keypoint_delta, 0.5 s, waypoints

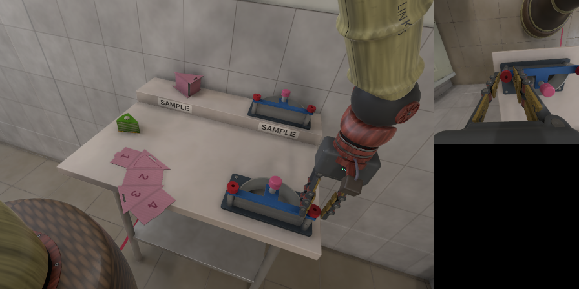R 257 420 301, 0 100 1, -94 0 33, 34. Camera 515, 5 64 77, 100 -8 0

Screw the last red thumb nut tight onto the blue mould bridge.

R506500500
